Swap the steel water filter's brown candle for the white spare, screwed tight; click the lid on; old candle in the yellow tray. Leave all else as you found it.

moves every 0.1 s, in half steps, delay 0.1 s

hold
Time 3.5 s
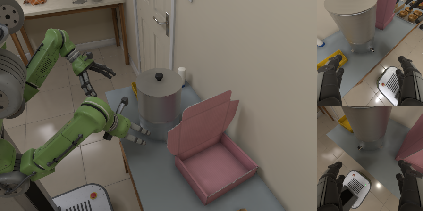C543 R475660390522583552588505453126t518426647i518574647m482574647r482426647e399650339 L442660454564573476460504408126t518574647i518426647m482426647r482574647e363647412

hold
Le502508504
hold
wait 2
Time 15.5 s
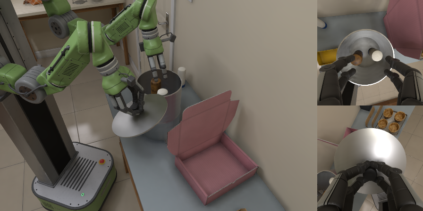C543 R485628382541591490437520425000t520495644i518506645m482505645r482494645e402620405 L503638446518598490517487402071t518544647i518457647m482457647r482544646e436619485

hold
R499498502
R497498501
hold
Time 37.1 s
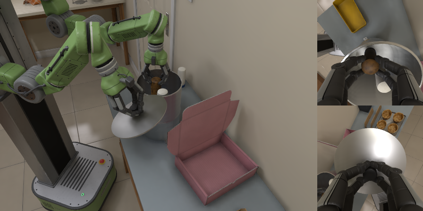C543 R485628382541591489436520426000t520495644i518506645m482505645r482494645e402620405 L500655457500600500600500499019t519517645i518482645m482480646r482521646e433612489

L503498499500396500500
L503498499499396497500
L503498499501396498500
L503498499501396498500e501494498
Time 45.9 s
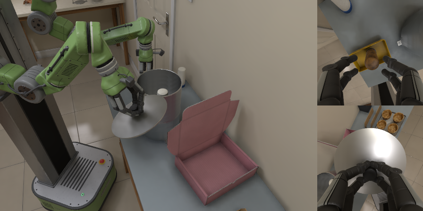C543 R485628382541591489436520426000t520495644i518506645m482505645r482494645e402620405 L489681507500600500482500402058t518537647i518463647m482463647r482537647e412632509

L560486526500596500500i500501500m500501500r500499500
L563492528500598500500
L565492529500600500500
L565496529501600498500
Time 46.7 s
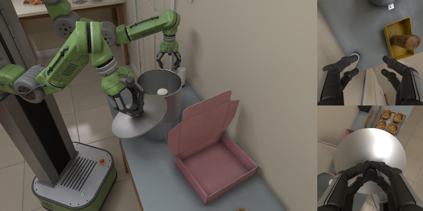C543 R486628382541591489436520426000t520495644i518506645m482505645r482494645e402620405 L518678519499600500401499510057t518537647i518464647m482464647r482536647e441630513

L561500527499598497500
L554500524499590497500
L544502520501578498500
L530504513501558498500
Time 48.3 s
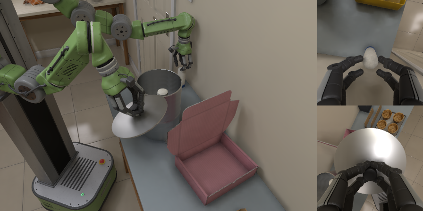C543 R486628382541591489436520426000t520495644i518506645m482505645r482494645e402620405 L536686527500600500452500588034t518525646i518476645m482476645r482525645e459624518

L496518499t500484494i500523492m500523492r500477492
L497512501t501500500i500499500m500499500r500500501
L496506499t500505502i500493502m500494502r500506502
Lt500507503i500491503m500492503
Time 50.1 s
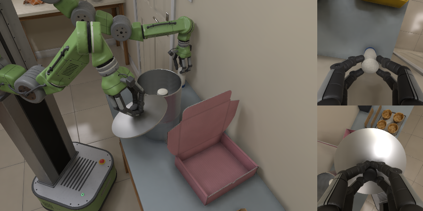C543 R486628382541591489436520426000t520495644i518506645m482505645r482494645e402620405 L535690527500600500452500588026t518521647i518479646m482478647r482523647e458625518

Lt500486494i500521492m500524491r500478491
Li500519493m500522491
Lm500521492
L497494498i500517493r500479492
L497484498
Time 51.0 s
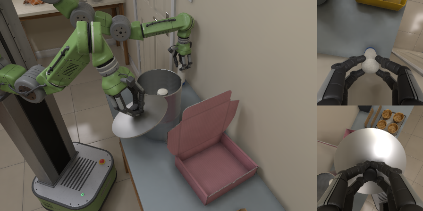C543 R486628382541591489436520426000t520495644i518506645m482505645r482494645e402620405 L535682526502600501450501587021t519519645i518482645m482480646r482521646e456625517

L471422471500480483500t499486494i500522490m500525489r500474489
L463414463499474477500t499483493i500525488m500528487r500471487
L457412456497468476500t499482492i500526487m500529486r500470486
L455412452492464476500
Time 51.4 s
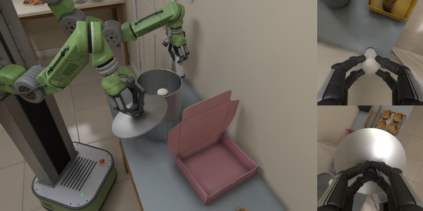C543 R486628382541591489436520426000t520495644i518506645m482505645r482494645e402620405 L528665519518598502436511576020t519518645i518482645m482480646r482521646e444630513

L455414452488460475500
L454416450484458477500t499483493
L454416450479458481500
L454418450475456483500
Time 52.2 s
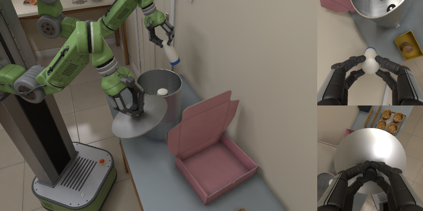C543 R486628382541591489436520426000t520495644i518506645m482505645r482494645e402620405 L510632498544589492412545516020t519518645i518482645m482480646r482521646e424626507

L448436434451452508500e486476493
Re500500500 L449446429448452516500e486472493
Re503504499 L448460424445452523500e485476494
L447482421445454531500e489492495
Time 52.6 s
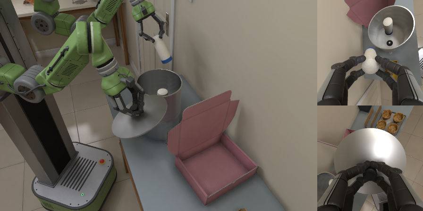C543 R486628382541591489436520426000t520495644i518506645m482505645r482494645e402620405 L499619482543587476412535469020t519518645i518482645m482480646r482521646e419620506

L451504423452460535500e493508493
L474532439476474532500e506512487
L499552458501488527500
L515550467515492525500
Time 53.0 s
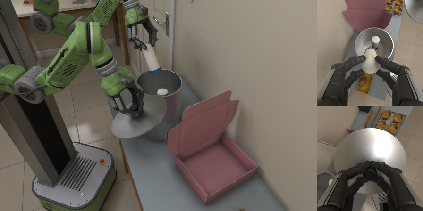C543 R485628382541591489436520426000t520495644i518506645m482505645r482494645e402620405 L492623468530588464419504442020t519518645i518482645m482480646r482521646e418620504

L520538470521486526500
L520530470521472529500
L520528470520458528500
L520534470520440528500
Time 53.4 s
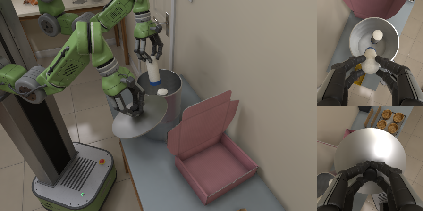C543 R486628382541591489436520426000t520495644i518506645m482505645r482494645e402620405 L497633461513598485433497426020t519518645i518482645m482480646r482521646e427610495

L520542470518426527500
L516546477514424519500
L509550487509432511500
L502544497505452503500e508504491
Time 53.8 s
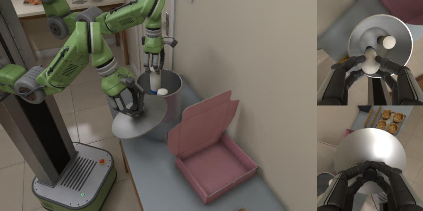C543 R486629382541591489436520426000t520495644i518506645m482505645r482494645e402620405 L500642456501600499475499403020t519518645i518482645m482480646r482521646e433604490

L499532502500472500500t499484493i501526487r501469485e501510498
L496516502498488499500e501510498
Le504504498
hold
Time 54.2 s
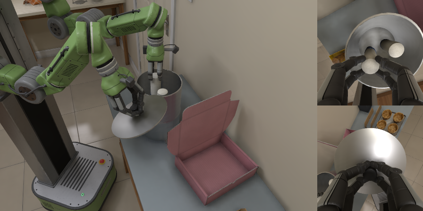C543 R485628382541591489436520426000t520495644i518506645m482505645r482494645e402620405 L500648456500600500493500400020t519518645i518482645m482480646r482521646e434606489

hold
L499498502
hold
L496500502500494500500
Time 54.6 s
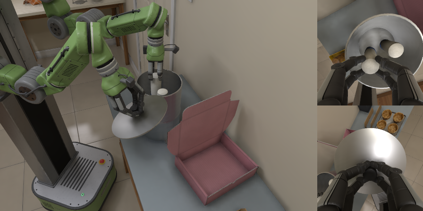C543 R486629382541591489436520426000t520495644i518506645m482505645r482494645e402620405 L501649456500600500493500400020t519518645i518482645m482480646r482521646e434606489

L498506503500486500500
L498512503500482500500i501526487m501530485r501469485
L498514506500480500500
Re503502499 L499512504501482498500e495478504
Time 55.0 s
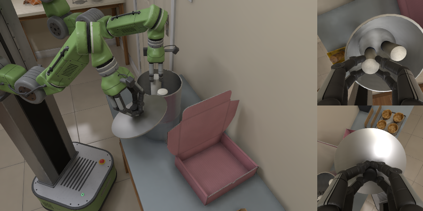C543 R486628382541591489436520426000t520495644i518506645m482505645r482494645e402620405 L501651456500600500503500400020t519518645i518482645m482480646r482521646e433606489

L498510503
L497508501
L497508501
L497506501
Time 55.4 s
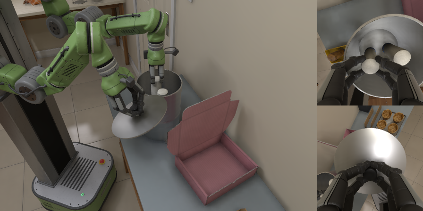C543 R486628382541591489436520426000t520495644i518506645m482505645r482494645e402621405 L501654456500600500509500400020t519518645i518482645m482480645r482521646e432604490

L497506501
L499504502
hold
L499506502
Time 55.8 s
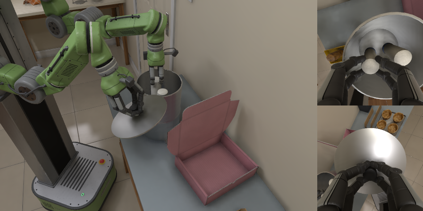C543 R485628382541591489436520426000t520495644i518506645m482505645r482494645e402621405 L501654456501600500509500400020t519518645i518482645m482480645r482521646e432604490

hold
Lt499485494i501526488m501530486r501470486
Li501526488m501530486r501469486
Li501526488m501530486r501469485
Lt499483493i501528486m501532484r501467483
Li501529486m501532484r501466483
L499506502500512500500i501529486m501532484r501466483e506514499
L499504502500536500500i501529486m501532484r501466483
L499504502500562500500i501529485m501532483r501467483
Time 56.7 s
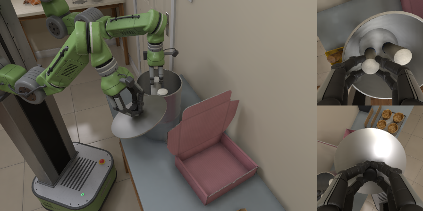C543 R485629382541591489436520426000t520495644i518506645m482505645r482494645e403621404 L501654456501600500497500400020t519518645i518483645m482481645r482521646e432606490

L499504502500586500500i501529486m501532484r501466483
L499504502500600500500i501529486m501532484r501467483
L499504502500604500500i501529486m501532484r501466483
L499504502500606500500i501528486m501532484r501466483
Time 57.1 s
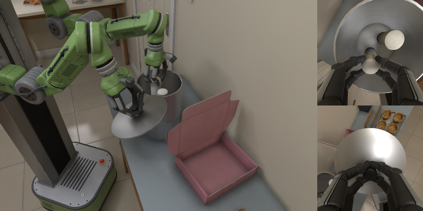C543 R485628382541591489436520426000t520495644i518506645m482505645r482494645e403621404 L501654456501600500441500420020t519518645i518483645m482481645r482522646e433608490

L498504503502606501500i501528486m501532484r501466483
L498504503502604501500i501528486m501532484r501466483
L499504504500606500500i501528486m501532483r501466482
L499504504500606500500i501528486m501532484r501466483
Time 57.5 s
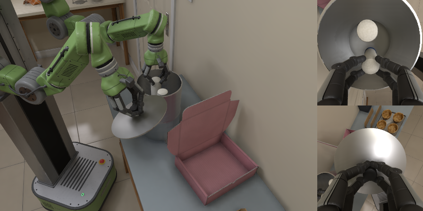C543 R485628382541591489436520426000t520495644i518506645m482505645r482494645e403621404 L501655456500600500400500496020t519518645i518483645m482481645r482522646e434612489

L499504504500604500500i501528486m501532484r501466483e504508498
L499504504502604501500i501528486m501532483r501465482
L501504506503604499500i501528486m501532483r501465482e504504498
L501504506500606500500i501528486m501532484r501465482e501500498
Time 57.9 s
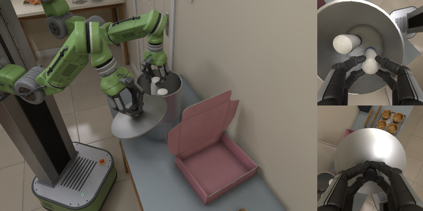C543 R485628382541591489436520426000t520495644i518506645m482505645r482494645e403621404 L501655456500600500420500560020t519518645i518483645m482481645r482522646e434613489

L501504506500606500500t499482492i501528486m501531484r501465482e503502499
L503504507501604498500i502528486m501532484r501465482e504506498
L503504507501604498500i502528486m501532484r501465482e504504498
L504504505500606500500i502528486m502532484r502465482e504500498
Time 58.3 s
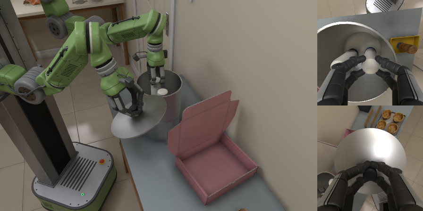C543 R485628382541591489436520426000t520495644i518506645m482505645r482494645e403621404 L500655456500600500496500600020t519518645i518483645m482481645r482521646e434614489

L504504505500606500500t499483493i502528486m502532484r502465482e504500498
L504504505501606498500t499481491i500529485m500531484r500467484e502504497
L505504503501604498500e502504497
L505504503501604498500e502504497
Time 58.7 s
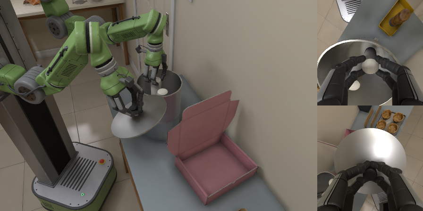C543 R485628382541591489436520426000t520495644i518506645m482505645r482494645e403621404 L500655456500600500561500579020t519518645i518482645m482481645r482521646e434613489

L503504502501604498500e501506498
L503504502501604498500e501504498
L503504502501606498500e501502498
L502504501499606497500e501504498
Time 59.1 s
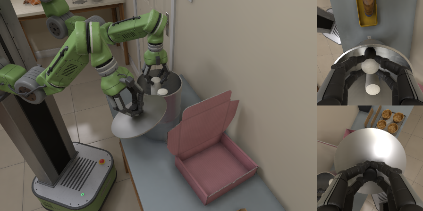C543 R485628382541591489436520426000t520495644i518506645m482505645r482494645e403621404 L500655456499600500599501513020t519517645i518482645m482480646r482521646e434613489

L502504501498604499500e501506498
L502504501500604500500e501506498
L502504501499606497500
L500504500499606497500
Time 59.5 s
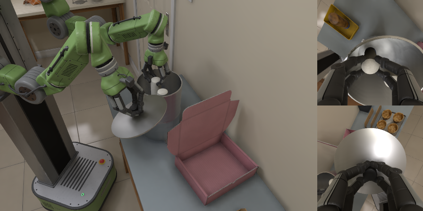C543 R485628382541591489436520426000t520495644i518506645m482505645r482494645e403621404 L501655456499600500579501439019t519517644i518482645m482480646r482521646e435613489

L500504500498604499500
L500504500500594500500
L500504500500576500500
L499504502498550499500
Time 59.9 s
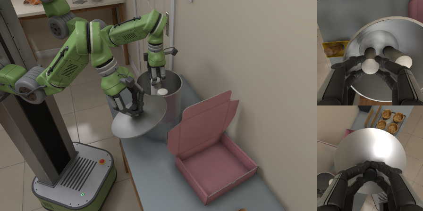C543 R485628382541591489436520426000t520495644i518506645m482505645r482494645e403621404 L501655456500600501519501402019t519517645i518482645m482480645r482521646e435617488

L499504502498522499500
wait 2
L499502502t499486494i500523490m500525489r500475489
L499498502t500495498i500508497m500509497r500491497
L499496502t500501500i500499500m500499500r500501500
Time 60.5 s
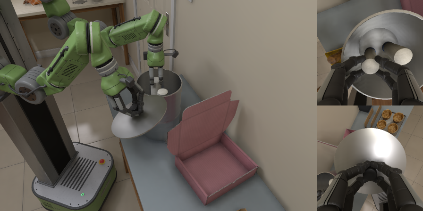C543 R485628382541591489436520426000t520495644i518506645m482505645r482494645e403621404 L501655456500600500503500400020t519518645i518482645m482480646r482521646e436618488

L499494502500498500500t500501500m500499500r500501500
L499488502500486500500t500501500i500498500m500499500r500501500
L499484502498470499500
L498486503498446499500
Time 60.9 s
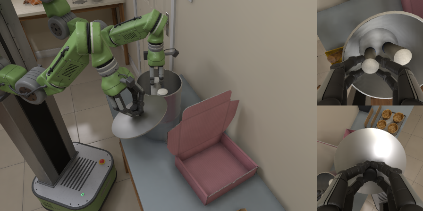C543 R486628382541591489436520426000t520495644i518506645m482505645r482494645e403621404 L501653456500600500511500401023t519519645i518480645m482477646r482523646e435616488

L496488502500422500500
L497492501500404500500t500503500i500498500m500499500r500501500
L497496501500396500500t499504501i500497501
L497498501500392500500i500497501m500498500
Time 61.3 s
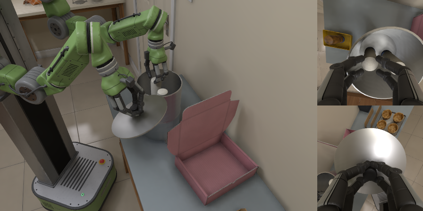C543 R486628382541591489436520426000t520495644i518506645m482505645r482494645e403621404 L501651456500600500559500419025t519520645i518479645m482478646r482523646e435612489

L497498501500390500500t499502501i500497501
L497500501500390500500t500502501m500499501r500501501
L496500502500390500500t500501501
L498498503500390500500e503494499
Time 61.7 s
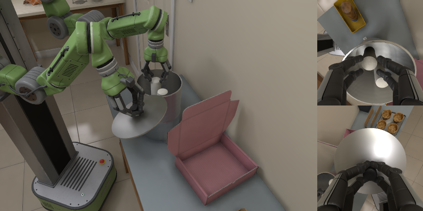C543 R486628382541591489436520426000t520495644i518506645m482505645r482494645e403621404 L501651456500600500599500490031t518524646i518476646m482476646r482524646e433607489

L499498502500392500500e506504499
L497498501500390500500e504502498
L497498501500390500500e504498498
L497500501500390500500e504502498
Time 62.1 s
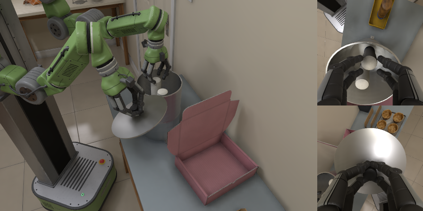C543 R486628382541591489436520426000t520495644i518506645m482505645r482494645e403621404 L501651456500600500575500567032t518524647i518476646m482476647r482525647e433606490

L497498501500390500500e504502498
L497498501500390500500e503496499
L499498502500390500500e503496499
L498500503500390500500e503500499
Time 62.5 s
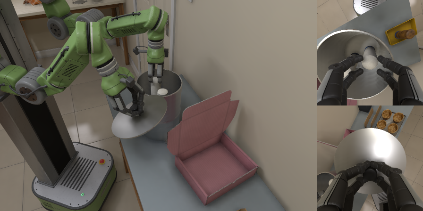C543 R486628382541591489436520426000t520495644i518506645m482505645r482494645e403621404 L501651456500600500500500600032t518524647i518476646m482476647r482525647e433606490

L496500502500390500500e503502499
L497498501498390499500e503500499
L497498501498390499500e503502499
L498498503500390500500e504502498
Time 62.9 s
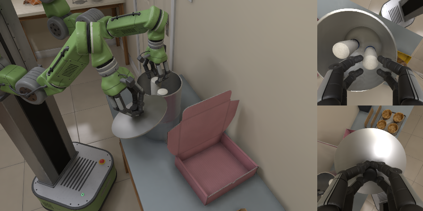C543 R486628382541591489436520426000t520495644i518506645m482505645r482494645e403621404 L501651456500600500426500567032t518524647i518476646m482476647r482525647e433606490

L498498503500390500500e504500498
L497498501500390500500e504498498
L497500501500390500500e504500498
L497500501500390500500e504502498
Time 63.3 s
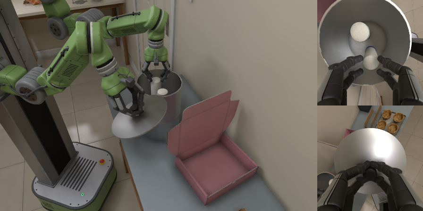C543 R486628382541591489436520426000t520495644i518506645m482505645r482494645e403621404 L501651456500600500401500490032t518524647i518476646m482476647r482525647e433606490

L497498501500390500500e503502499
L497498501500390500500e503500499
L497500501501392498500
L497506501501400498500
